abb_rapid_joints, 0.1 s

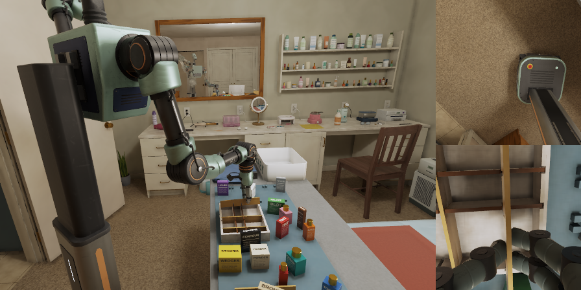R joints 1 9 88 10 -83 -41, 447 -296 90, 10 0 -100, 75 65 8, 0, tips 0 -7 144, 12 7 146, -12 7 146. L joints -3 145 128 -44 56 -65, 375 323 541, 0 0 -100, 0 -100 0, 126, tips 0 75 145, 12 -74 147, -12 -74 147. Torso joints 922. Base. Camera -336 -771 633, 74 60 -30, 62 -78 -3
T_ROB_R: MoveAbsJ [1.3,9.5,87.8,9.7,-83.4,-41.3], vmax, fine, tool0;
T_ROB_R: g_MoveTo 0.0;
T_ROB_R: Set_thumb [0.0,-7.4,144.4];
T_ROB_R: Set_index [11.5,7.2,146.0];
T_ROB_R: Set_middle [-11.5,6.7,146.4];
T_ROB_L: MoveAbsJ [-3.5,144.9,128.5,-43.5,56.2,-64.6], vmax, fine, tool0;
T_ROB_L: g_MoveTo 126.1;
T_ROB_L: Set_thumb [0.0,75.1,145.4];
T_ROB_L: Set_index [11.5,-74.1,146.5];
T_ROB_L: Set_middle [-11.5,-74.1,146.5];
Set_torso [921.6];
Set_base [0.0,0.0,0.0];

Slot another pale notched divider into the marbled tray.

T_ROB_R: MoveAbsJ [1.0,10.0,87.0,11.0,-81.8,-42.0], vmax, fine, tool0;
T_ROB_R: Set_thumb [0.0,22.2,124.3];
T_ROB_R: Set_index [11.5,-16.9,131.9];
T_ROB_R: Set_middle [-11.5,-18.8,131.6];
Set_base [0.2,0.1,0.0];
